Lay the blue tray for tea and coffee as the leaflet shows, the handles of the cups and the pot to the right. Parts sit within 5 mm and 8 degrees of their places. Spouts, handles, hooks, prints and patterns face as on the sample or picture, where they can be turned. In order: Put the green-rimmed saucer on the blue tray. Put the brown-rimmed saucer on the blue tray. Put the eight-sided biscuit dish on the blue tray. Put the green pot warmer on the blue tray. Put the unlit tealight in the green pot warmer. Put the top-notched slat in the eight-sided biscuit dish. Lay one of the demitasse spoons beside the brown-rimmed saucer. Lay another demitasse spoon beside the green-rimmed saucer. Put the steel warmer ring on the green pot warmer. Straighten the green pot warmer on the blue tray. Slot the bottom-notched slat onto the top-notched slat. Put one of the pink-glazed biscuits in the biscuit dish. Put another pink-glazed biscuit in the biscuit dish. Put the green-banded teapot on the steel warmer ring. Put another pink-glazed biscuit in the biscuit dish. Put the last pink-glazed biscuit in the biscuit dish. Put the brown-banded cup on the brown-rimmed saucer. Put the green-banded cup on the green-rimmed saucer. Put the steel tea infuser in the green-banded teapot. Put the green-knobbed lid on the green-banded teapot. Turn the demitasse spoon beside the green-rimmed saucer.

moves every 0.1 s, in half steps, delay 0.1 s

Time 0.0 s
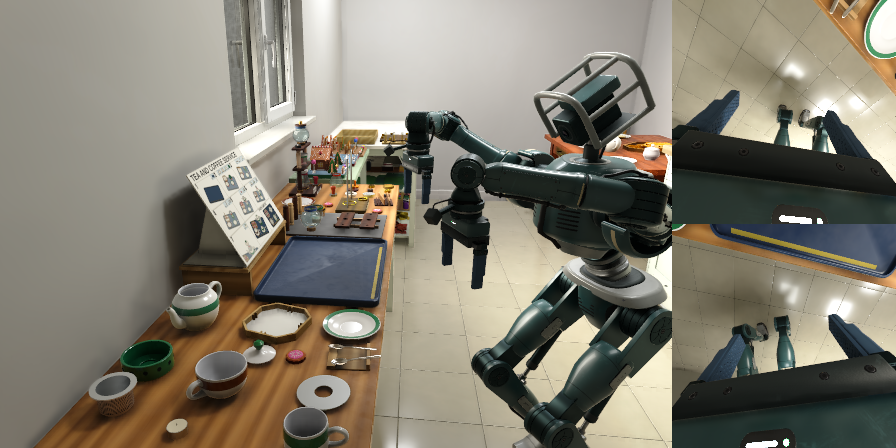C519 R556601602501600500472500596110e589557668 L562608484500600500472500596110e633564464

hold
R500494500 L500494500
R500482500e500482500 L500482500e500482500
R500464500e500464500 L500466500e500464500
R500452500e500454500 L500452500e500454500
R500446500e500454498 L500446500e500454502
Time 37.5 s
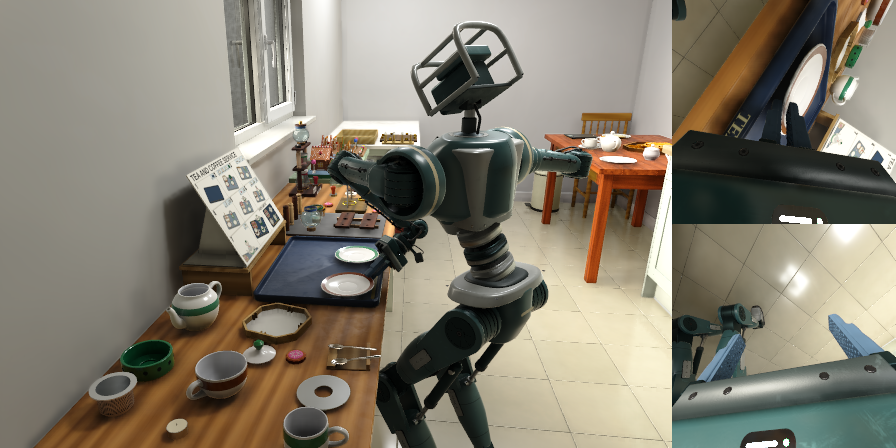C519 R628636684500600499574500567110e693587648 L520659593429555456453416472008e504578611

L502504500
hold
hold
L500506500510500487500
L500506500517500474500
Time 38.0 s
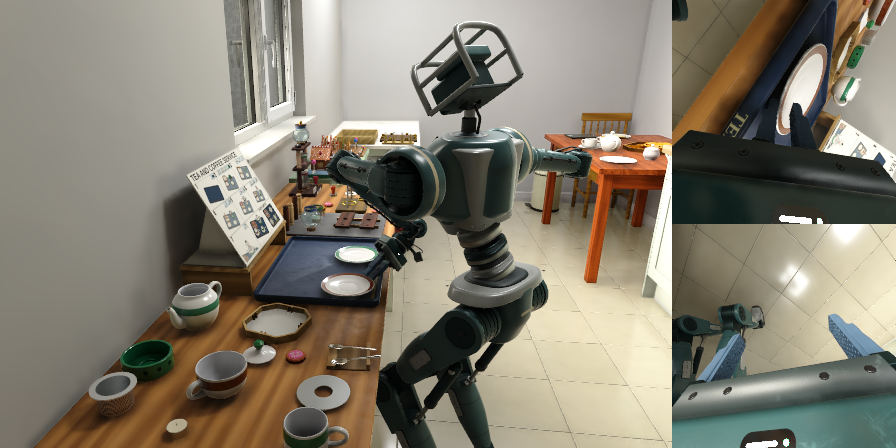C519 R628636684500600499574500567110e693587648 L520659593430557457451418471017e503578610

L502506500518500468500
L504504502518500470500
L509500505513500477500
L513494508510500485500
L513480508505500493500
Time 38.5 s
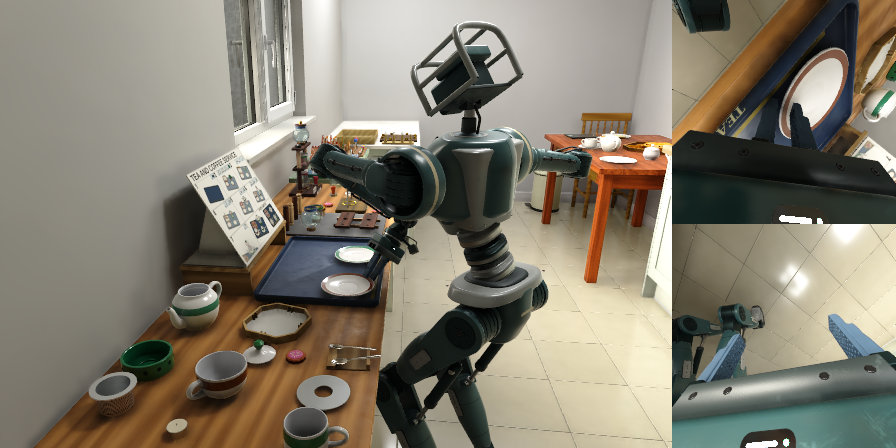C519 R628636684500600499574500567110e693587648 L521660593447578467433437460018e492571603

L509466505502500496504
L495458493502500496500
L478458481503502492500
L455472473508504485500
L433488472510506479500
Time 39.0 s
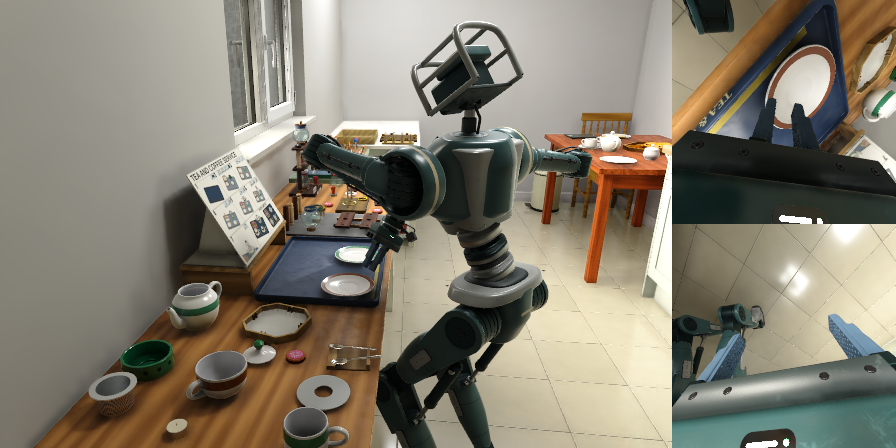C519 R628636684500600499574500567110e693587648 L519651592452583471429444458022e487564598

L418498478513508477500
L411500488512508479500e418480352
L409502485510506481500e425512328
L408502475508506481500e440540304
L412502460508506483500e467552297
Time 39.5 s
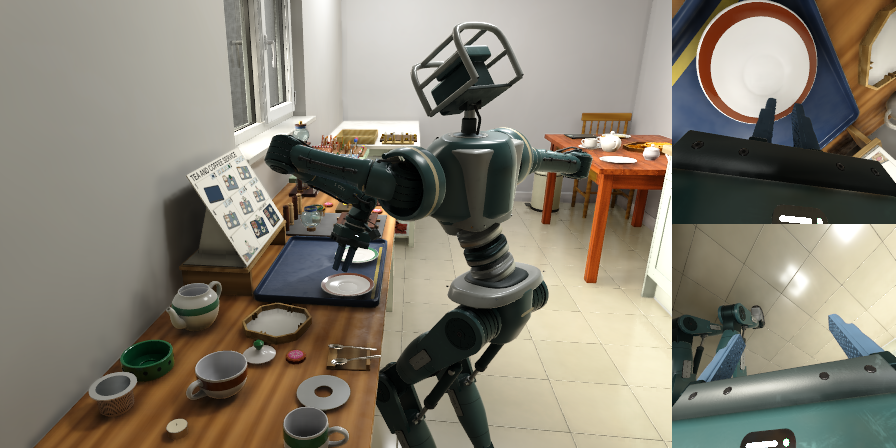C519 R628636684500600499574500567110e693587648 L496650586468593483417464458022e465558562

L420500446508506485500e497558296
L429500431508504487500e528558308
L439500420506504487500e551550321
L454500412506506485500e575540336
L467500406506506485500e592532352
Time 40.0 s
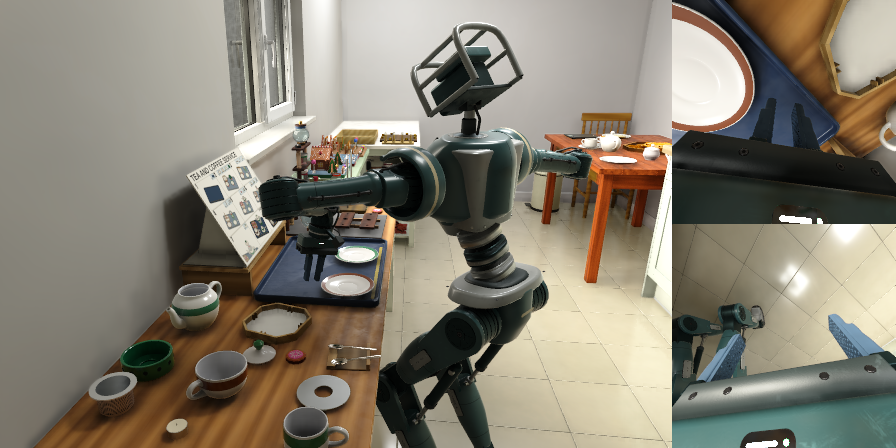C519 R628636684500600499574500567110e693588648 L479650571480598490411478460022e467572509

L485500404508506483500e606528369
L499500405508506483500
L511500419506504483500
L517500438504504484500
L512500465
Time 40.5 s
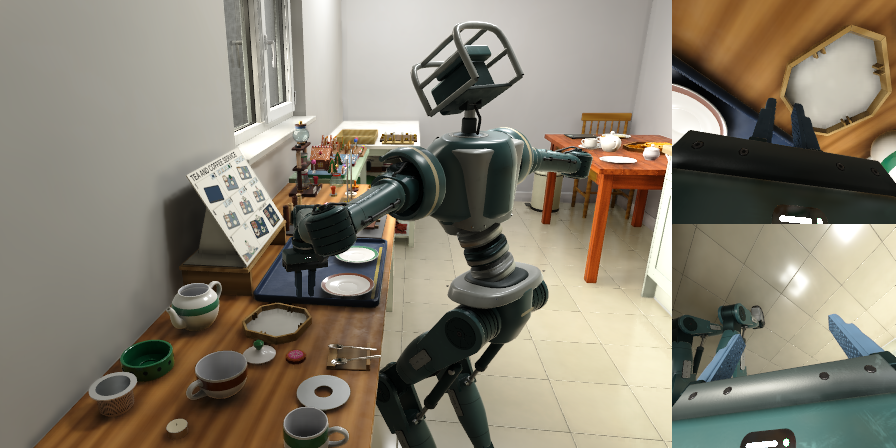C519 R628636684500600499574500567110e693587649 L476650545497600498407497463022e495579477

L505500489500502498500
hold
L500502500
L500504500
L500516498500498500500
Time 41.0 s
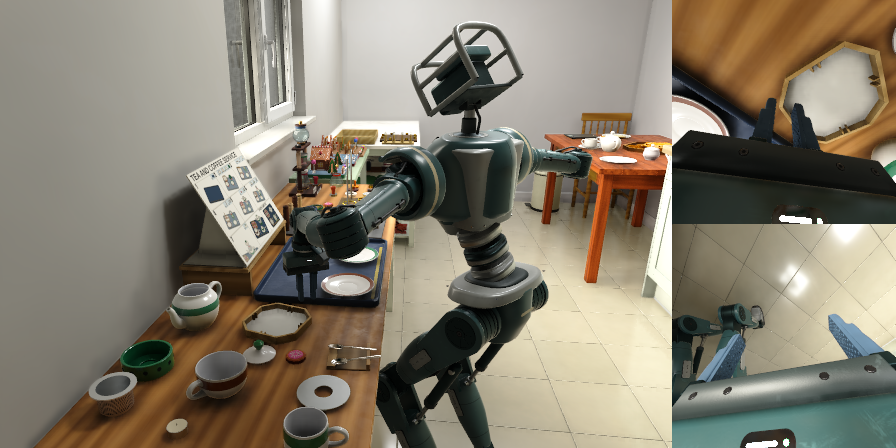C519 R628636684500600499574500567110e693587649 L477650542499600499406499465022e500579473

L500530498502498498500
L500538498
L500540500e489504507
L502536500e487498507
L500528500e487496509
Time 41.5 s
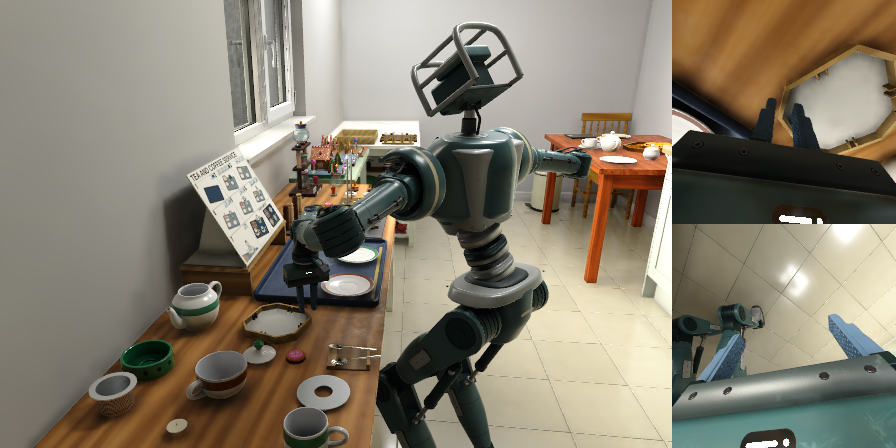C519 R628636684500600499574500567110e693587649 L477659542500600500407500464022e498579474

L500522500e485490508
L500516500e487488507
L500508500e493496505
Le498500502
hold
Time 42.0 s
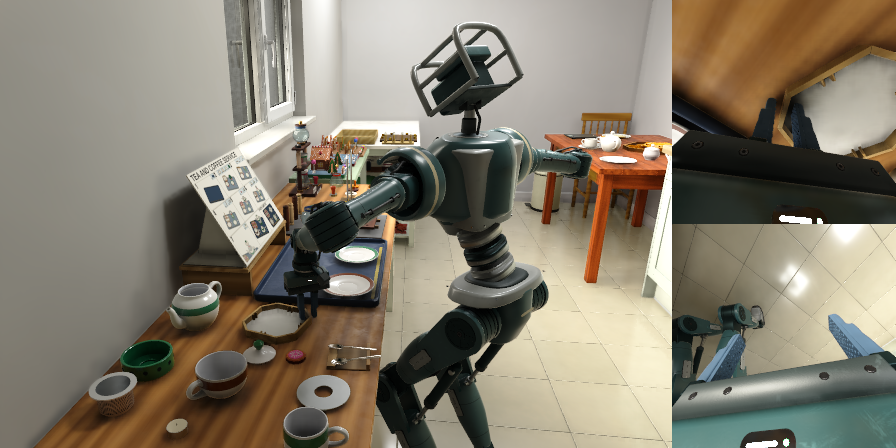C519 R628636684500600499574500567110e693587649 L477663542500600500407500464022e495577476

L500500500
L500500500500500500478
hold
hold
hold
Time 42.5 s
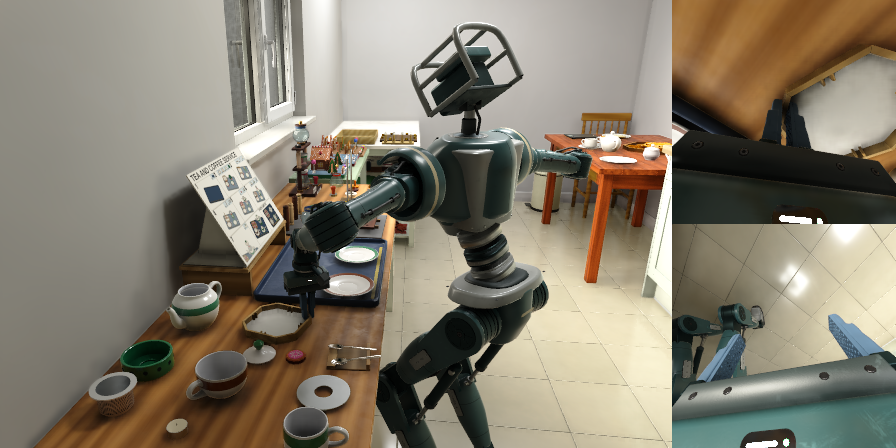C519 R628636684500600499574500567110e693588649 L477663542500600500407500464006e495577476

hold
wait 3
L500476502
L501454508500498500500
L503448529500496500500
L502454551500494500500
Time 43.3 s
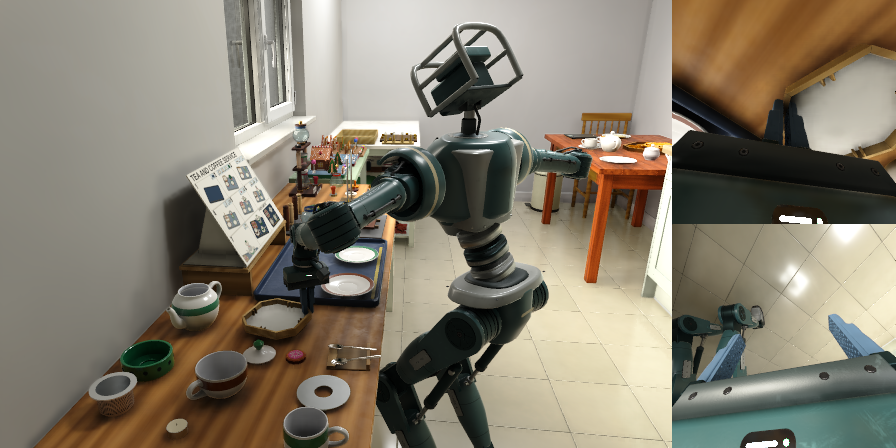C519 R628636684500600499574500567110e693588649 L477658543500600500407500464005e497577475

L503466575500492500500
L504480591500488500500
L504490601500486500500
L504496605500486500500
L504496605500488502500e422484616
